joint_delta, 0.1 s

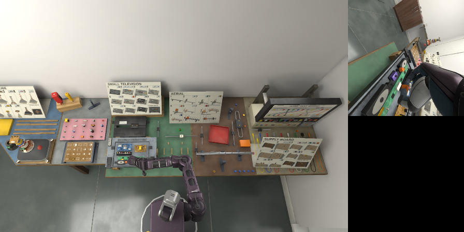R joints 69 -4 -93 92 37 -56 7, 428 243 887, 46 -2 -89, 1 100 -1, 4, tips 15 26 91, 15 48 92, 5 38 53, -9 36 47, -19 35 43. Torso joints 664. Base. Camera 17 -20 2472, 43 -2 -90, -2 -100 1

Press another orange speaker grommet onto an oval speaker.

R468490494469472524487496t501506498i501494497m500500500r500500500l500500500 B500500500
